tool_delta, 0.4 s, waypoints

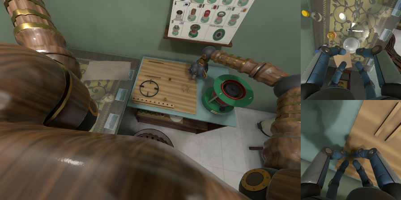R 407 738 597, 11 98 17, -85 1 53, 27, tips 0 -25 176, 22 0 175, 0 21 175, -23 0 175. L -694 345 168, -1 100 0, 69 0 72, 50, tips 0 35 179, 35 0 178, 0 -34 179, -35 0 179. Base. Camera 1556, 0 91 42, 100 0 0

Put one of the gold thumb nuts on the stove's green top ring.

R503501500499505465513t500495502i508500504m500507504r493500504 L500500500500500500501t500500500i500500500m500500500r501500500 B500500500
